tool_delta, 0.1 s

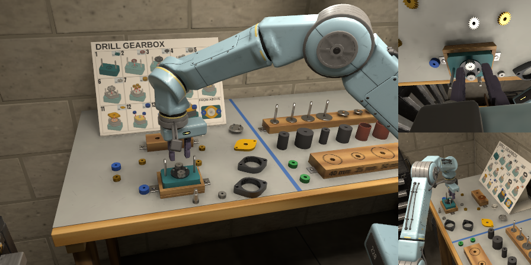R -56 424 621, 0 100 0, 94 0 35, 27. Base. Camera 506, 1 50 87, 100 -1 0

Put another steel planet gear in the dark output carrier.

R512503496500500464500 B500500500
